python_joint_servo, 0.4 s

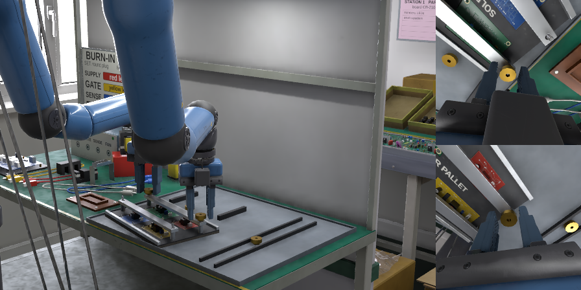R joints -33 18 74 0 -92 161, 469 37 61, 0 0 -100, 79 -61 0, 34. L joints 7 12 82 0 -94 -161, 510 267 59, 0 0 -100, -43 90 0, 34. Torso joints 830. Base. Camera -534 -978 572, 70 67 -24, 69 -72 0
right.servo_j([-0.576, 0.309, 1.296, 0.000, -1.608, 2.808])
right.gripper.move(0.034)
left.servo_j([0.118, 0.214, 1.426, 0.000, -1.639, -2.817])
left.gripper.move(0.034)
torso.move(0.830)
base.move(0.000, 0.000, 0.000)

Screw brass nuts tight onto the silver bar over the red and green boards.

right.servo_j([-0.577, 0.310, 1.293, -0.002, -1.606, 2.272])
left.servo_j([0.119, 0.215, 1.424, 0.001, -1.639, -2.275])
